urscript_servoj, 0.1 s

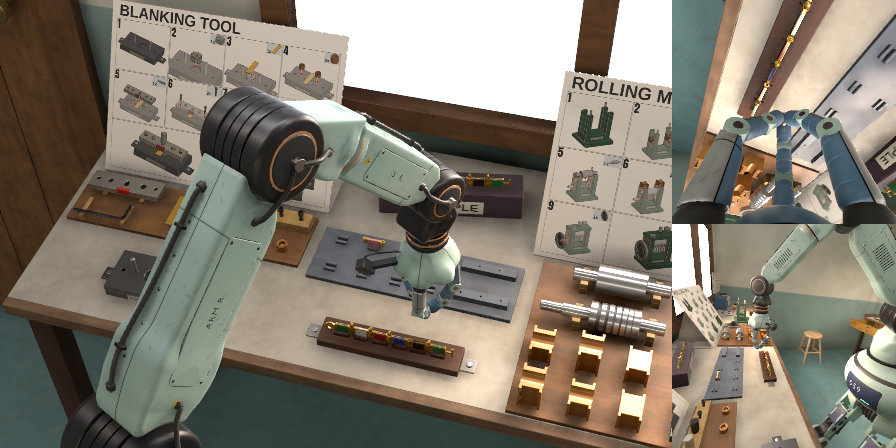R joints 34 31 102 8 40 -31, 401 -278 877, 1 0 -100, 99 -14 1, 1, tips 0 -9 146, 7 4 146, -8 4 146. Torso joints 255. Camera -641 -396 2171, 67 16 -73, 18 -98 -5
servoj([0.5855, 0.5381, 1.7769, 0.1417, 0.6965, -0.5498])
rq_move(254)
set_thumb([0.000, -0.009, 0.146])
set_index([0.007, 0.004, 0.146])
set_middle([-0.008, 0.004, 0.146])
set_torso([0.255])

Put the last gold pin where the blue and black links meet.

servoj([0.5831, 0.4899, 1.8835, 0.1501, 0.6477, -0.5590])
rq_move(255)
set_thumb([0.000, 0.001, 0.141])
set_index([-0.003, -0.003, 0.140])
set_middle([0.005, -0.002, 0.139])
